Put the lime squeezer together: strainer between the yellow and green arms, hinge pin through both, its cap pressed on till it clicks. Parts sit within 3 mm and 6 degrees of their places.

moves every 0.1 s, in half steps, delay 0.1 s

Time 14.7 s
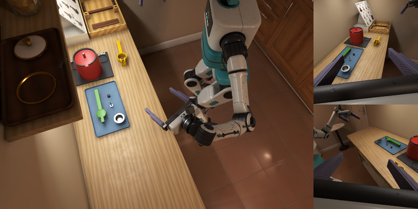C562 R490698514495536407407533517128e547723594 L499702364441535573574488566128e592721346

hold
B501500503
B502500511
B504500522
R500500498 B506500533
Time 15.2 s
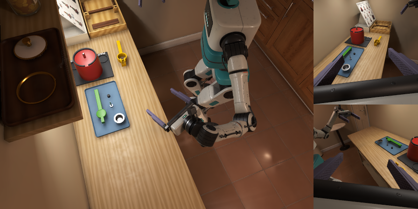C562 R489698512498536407407533515128e545723593 L501702362439535571573488568128e594721346

L502500498 B508500543
B510501552
R500500498 B512501560
L500502498 B513501566
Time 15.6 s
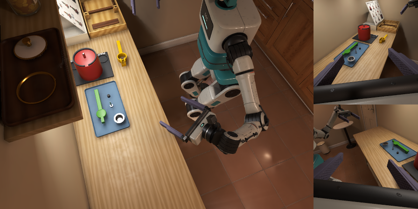C562 R481698496511536407406533502128e527723585 L514702349430535562562488577128e607721346

B513501571
B514501575
B514501577
R498500498 L500500500 B515501578
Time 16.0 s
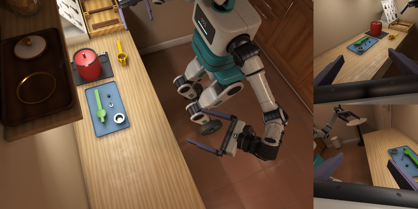C562 R474698472529536411407533483128e500723567 L535702335419535547546488588128e629722351

B515501576
R500500500 B514501573
R500500502500500500500 B513501569
B512501564
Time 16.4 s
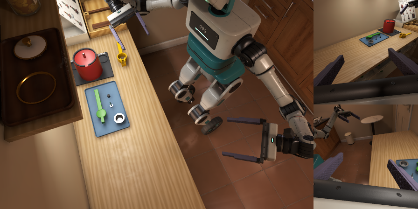C562 R472698439551536422415533460128e475723540 L567702322410535525522488597128e651722361

B510500556
L498500500 B509500548
B507500539
L498500500 B505500528
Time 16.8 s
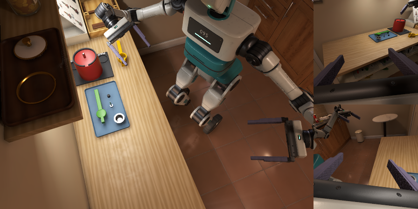C562 R476698419563536431423533446128e460723517 L588702319407535509506488599128e665722371

R500500502 B503500517
R498500504 L496498502
hold
L500500500
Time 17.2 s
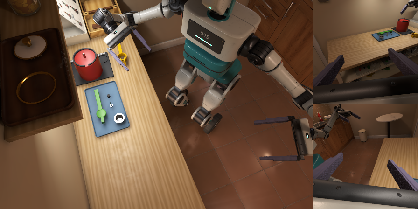C562 R477698414566536434425533443128e457723509 L593702319406535505501488599128e670721376

hold
hold
hold
R495508512502500502460
R486520525504498506460
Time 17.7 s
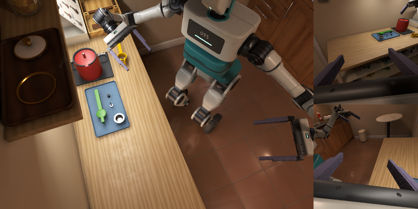C562 R477698414566536434425533443128e457723509 L593702319406535505501488599128e670721375

R475538548507494515460
R463558570511492521467
R454568585512492525500
R451574591514492527500
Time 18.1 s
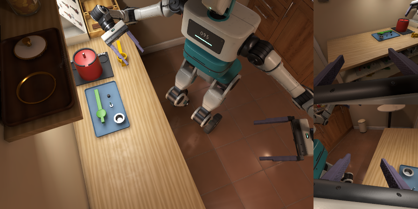C562 R470708426563548439423527442082e457722517 L593702319406535505501488599128e670721375

R451576593516492527500e514462579
R449576593516492527500e516452581
R449576593514492527500e520442580
R449578593514490527500e525446572
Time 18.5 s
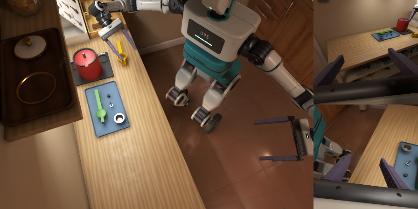C562 R459724447555566448422517440082e461714534 L593702319406535505501488599128e670721375

R451578591516490529500
R452580589516490529500
R452582587516492527500
R454582585514492525500
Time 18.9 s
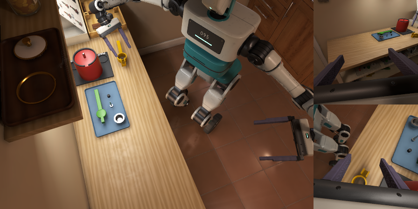C562 R447742466542581459424507435082e467705547 L594702319406535505501488599128e670721375

R463578572512492523500e529526522
R472572556513494519500e525520518
R483552535509496513500e517514511
R493532516504498506500
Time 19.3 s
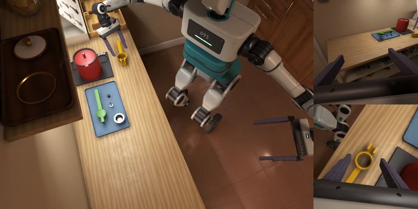C562 R440758481531590468427501432082e473711552 L593702319406535505501488599128e670721375

R498516504502500504500
R500504500
hold
hold
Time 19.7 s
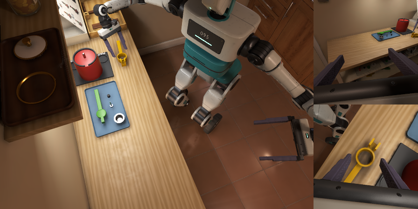C562 R439761482529591469427500432082e474713553 L593702319406535505501488599128e670721375

R502508500
R502516498
R506528494
R509538493
R509538493
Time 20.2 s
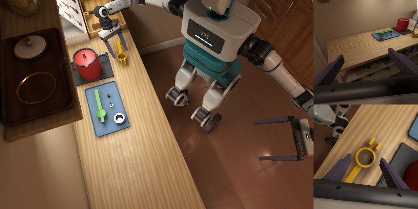C562 R439763482529591469427500432082e475714553 L593702319406535505501488599128e670721375

R507532492500500500460
R507520492500500498460
R502510496500500500460
R500504498500500500460
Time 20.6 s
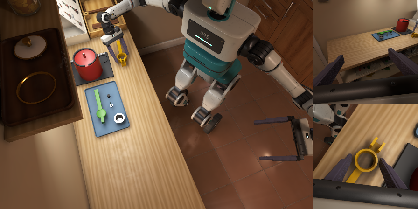C562 R441771480529591469427500431079e475716553 L593702319406535505501488599128e670721375

R500502500500500500490
R500502500500502500490
R500502500500502500490
hold
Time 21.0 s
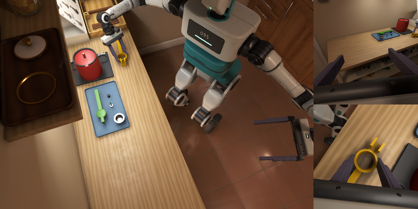C562 R442771480529590469427501432061e475716553 L593702319406535505501488599128e670721375

hold
R500490494
R503474484
R505452460500506500500
R509438436500512500500
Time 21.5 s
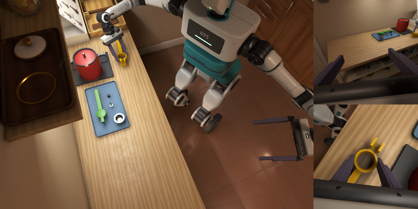C562 R442769478529590469427500432061e475715552 L593702319406535505501488599128e670721375

R509446424500516500500
R510460420498518500500
R510470416498518500500e473518458
R513474403498520500500e471554434
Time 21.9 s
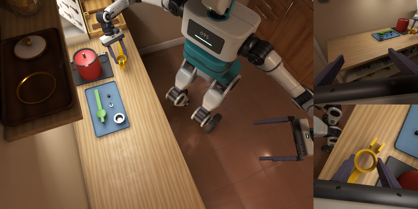C562 R444758463526591467420501441061e467707548 L593702319406535505501488599128e670721375

R516476391498522500500e468558416
R514480385500524500500
R514484381498526500500
R515488379498526502500
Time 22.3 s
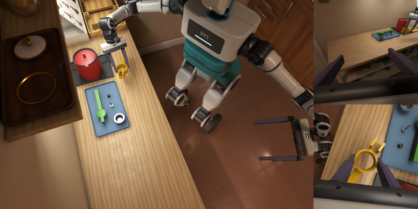C562 R447753443521591463412501453061e461719530 L593702319406535505501488599128e670721375

R516490381498526502500
R516494381498526500500
R515498379498524500500
R515502379498524500500
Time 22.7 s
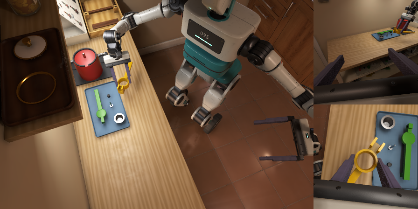C562 R451751413512591460404501473061e457724506 L593702319406535505501488599128e670721375

R514506381498526500500e516510391
R514510381498526500500
R516514381498526500500
R514520383498526502500
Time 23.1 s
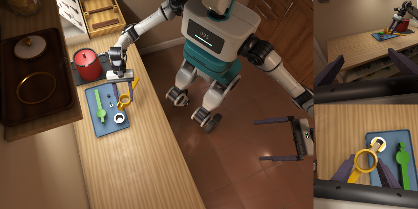C562 R455752387505591459400501491061e460725481 L593702319406535505501488599128e670721375

R514526385498526502500
R514534391498524500500
R513542401498522500500
R508550422498518500500
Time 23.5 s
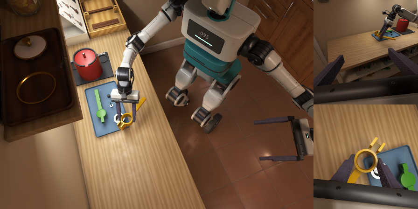C562 R459758361496591459401501510061e468722460 L593702319406535505501488599128e670721375

R506552446498512500500
R502544472
R499534492
R498524502
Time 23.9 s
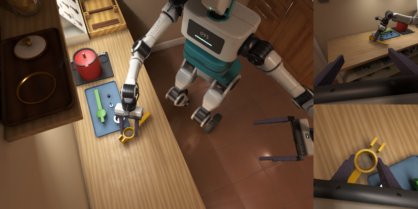C562 R461767349492591459402500519061e476720450 L593702319406535505501488599128e670721375

R500514502
R500506500
hold
hold
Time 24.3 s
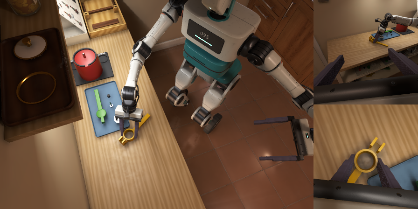C562 R461771348492591458402501519061e476722450 L593702319406535505501488599128e670721375

hold
R500500502500500500517
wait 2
R500500500
hold
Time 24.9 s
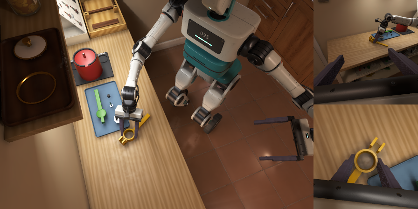C562 R461771349492591458402501519062e476722450 L593702319406535505501488599128e670721375

hold
hold
hold
R500488506500502500500
R497474518500504500497
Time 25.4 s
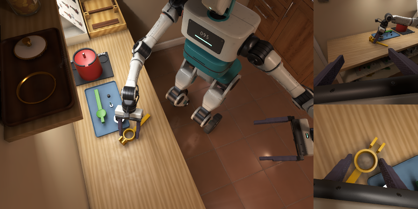C562 R461771349492591458402501520078e476722450 L593702319406535505501488599128e670721375

R487452537498512502500e480510531
R480434559496522502500
R468430578494532502500
R460440587494536504500
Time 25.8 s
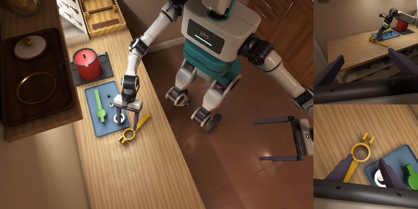C562 R457759358486589457405500532075e472724457 L593702319406535505501488599128e670721375

R458470579494530504500
R464500562496524502500
R473518536498514500500
R487520513
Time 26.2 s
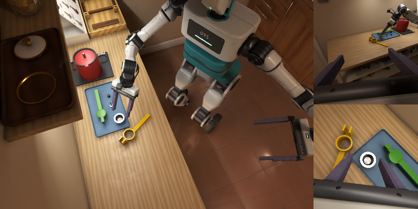C562 R449754374475587457414500551075e465727470 L593702319406535505501488599128e670721375

R494512502
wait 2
R502500500
R500502500
R498508498
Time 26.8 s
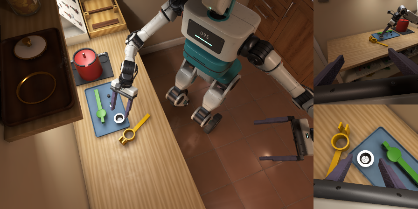C562 R448756374475587457414500551075e465728472 L593702319406535505501488599128e670721375

R496514494
R493526489502502500500e511510493
R489534487
R491534485
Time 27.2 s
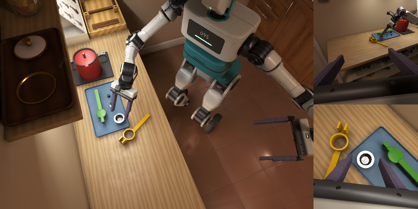C562 R447760373474587458414500552075e466729471 L593702319406535505501488599128e670721375

R493528487498500502460
R495520492498500502460
R496510496500500500460
hold
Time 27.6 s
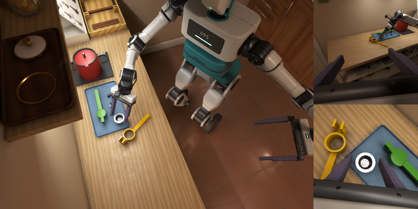C562 R445766370474587457415500552075e468731470 L593702319406535505501488599128e670721375

hold
R502500500500500500460
R500500500500500500490
R500500500500500500490
R500500500500500500490
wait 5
R502490496
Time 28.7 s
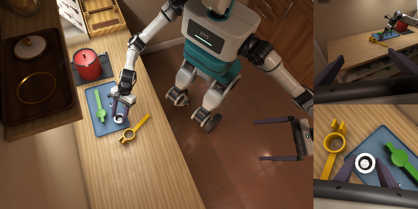C562 R445766370474587458415500552056e468731470 L593702319406535505501488599128e670721375

R507478490500498500500
R518460473500494500500
R529446454500488500500
R541446437500484500500
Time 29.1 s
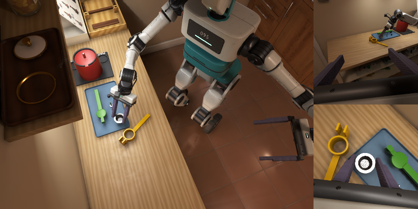C562 R447761367475587457413500550056e468729467 L593702319406535505501488599128e670721375

R547454425500484500500
R545474429500486500500
R538492441498488500500
R525506462498492500500
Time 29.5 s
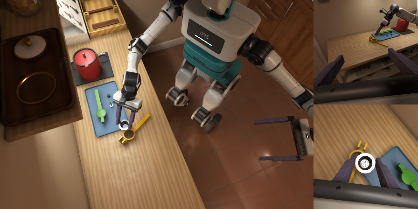C562 R456752353480587455408500540056e472720453 L593702319406535505501488599128e670721375

R511508481498496500500
R502506494
R500504500
hold
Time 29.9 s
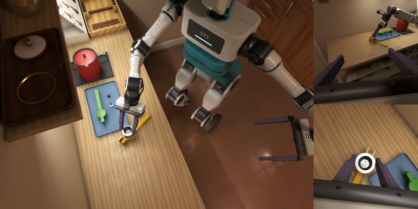C562 R460753347482587453407500536056e475719450 L593702319406535505501488599128e670721375

hold
R500506500
R500516500
R500530500
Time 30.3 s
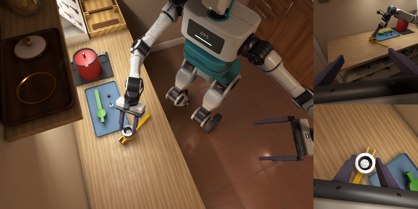C562 R460754347482587453407500536056e475719450 L593702319406535505501488599128e670721375

R498540500500498500500e510522505
R500540500
R502534500500500500513
R500522500
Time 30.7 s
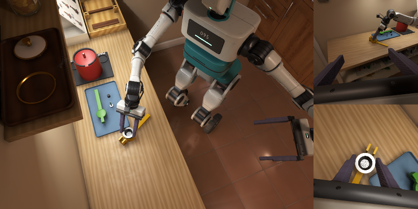C562 R460762347483587453406500535056e476723451 L593702319406535505501488599128e670721375

R500512500
hold
hold
hold
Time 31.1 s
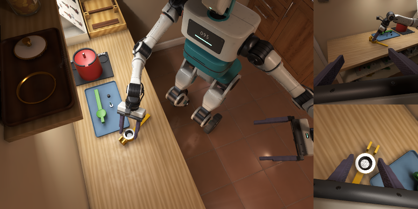C562 R460765347483587453407500536069e477724451 L593702319406535505501488599128e670721375

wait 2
R495488510500498500500
R488476521502496500469
R473464542502488500500
R455456563502476500500
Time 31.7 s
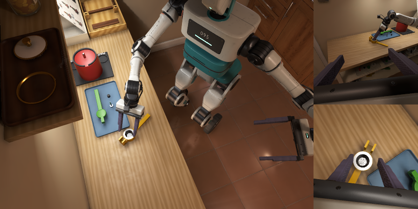C562 R459763349483587454406500534069e475724453 L593702319406535505501488599128e670721375

R436462580504468500500
R426470587506464498500
R420480587506462498500e458480559
R416488586506462498500e466480552
